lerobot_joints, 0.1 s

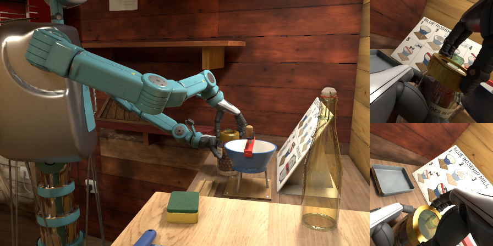R joints 69 12 -67 69 32 -70 51, 628 -61 157, 0 0 -100, 100 4 0, 70, tips 10 4 124, 23 88 126, 5 89 125. L joints 51 3 -73 42 84 8 46, 628 -69 77, 24 -91 -35, -96 -26 1, 74, tips 15 -4 125, 21 -92 126, 5 -94 126. Torso joints 362. Base. Camera 219 -1248 462, 20 96 -21, 98 -20 -1
{"right_j1.pos": 69.1, "right_j2.pos": 12.2, "right_j3.pos": -67.3, "right_j4.pos": 68.7, "right_j5.pos": 32.3, "right_j6.pos": -70.5, "right_j7.pos": 51.4, "right_grip.pos": 73, "right_thumb_x.pos": 10.2, "right_thumb_y.pos": 3.8, "right_thumb_z.pos": 123.9, "right_index_x.pos": 23.3, "right_index_y.pos": 88.3, "right_index_z.pos": 125.7, "right_middle_x.pos": 5.2, "right_middle_y.pos": 89.0, "right_middle_z.pos": 125.4, "left_j1.pos": 51.3, "left_j2.pos": 3.3, "left_j3.pos": -73.2, "left_j4.pos": 42.2, "left_j5.pos": 83.7, "left_j6.pos": 8.3, "left_j7.pos": 45.7, "left_grip.pos": 77, "left_thumb_x.pos": 14.8, "left_thumb_y.pos": -3.8, "left_thumb_z.pos": 124.6, "left_index_x.pos": 20.9, "left_index_y.pos": -91.8, "left_index_z.pos": 125.5, "left_middle_x.pos": 4.6, "left_middle_y.pos": -93.6, "left_middle_z.pos": 126.1, "t1.pos": 362.3, "forward.pos": 0.0, "left.pos": 0.0, "turn_left.pos": 0.0}

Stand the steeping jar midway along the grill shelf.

{"right_j1.pos": 69.1, "right_j2.pos": 11.7, "right_j3.pos": -67.2, "right_j4.pos": 68.2, "right_j5.pos": 31.6, "right_j6.pos": -71.2, "right_j7.pos": 52.7, "right_grip.pos": 57, "right_thumb_x.pos": 25.0, "right_thumb_y.pos": 39.9, "right_thumb_z.pos": 119.9, "right_index_x.pos": 19.7, "right_index_y.pos": 70.0, "right_index_z.pos": 124.6, "right_middle_x.pos": 3.3, "right_middle_y.pos": 81.2, "right_middle_z.pos": 124.3, "left_j1.pos": 51.0, "left_j2.pos": 2.9, "left_j3.pos": -72.6, "left_j4.pos": 41.7, "left_j5.pos": 84.0, "left_j6.pos": 8.6, "left_j7.pos": 44.8, "left_grip.pos": 61, "left_thumb_x.pos": 17.2, "left_thumb_y.pos": -33.2, "left_thumb_z.pos": 122.6, "left_index_x.pos": 20.2, "left_index_y.pos": -70.1, "left_index_z.pos": 125.2, "left_middle_x.pos": 4.4, "left_middle_y.pos": -81.1, "left_middle_z.pos": 125.1, "t1.pos": 362.3, "forward.pos": 0.0, "left.pos": 0.0, "turn_left.pos": 0.0}
